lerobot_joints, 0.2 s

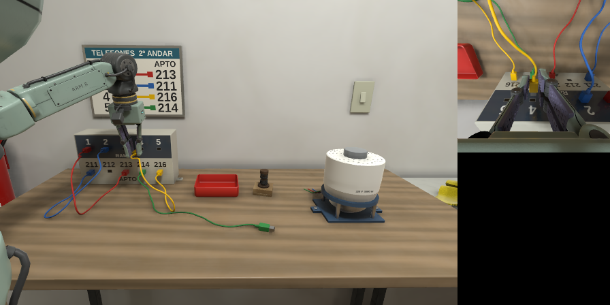R joints -52 106 73 74 -96 -102 -33, 819 140 145, 17 3 -99, -15 99 0, 16. Torso joints 585. Base. Camera 134 -243 362, 95 12 -29, 13 -99 1
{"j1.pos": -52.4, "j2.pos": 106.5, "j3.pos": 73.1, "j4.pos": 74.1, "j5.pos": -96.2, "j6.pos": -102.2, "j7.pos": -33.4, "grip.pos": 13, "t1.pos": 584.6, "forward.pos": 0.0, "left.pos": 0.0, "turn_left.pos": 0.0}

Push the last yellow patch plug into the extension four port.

{"j1.pos": -52.0, "j2.pos": 106.5, "j3.pos": 73.1, "j4.pos": 73.5, "j5.pos": -96.2, "j6.pos": -102.2, "j7.pos": -33.2, "grip.pos": 0, "t1.pos": 584.6, "forward.pos": 0.1, "left.pos": 0.0, "turn_left.pos": 0.0}
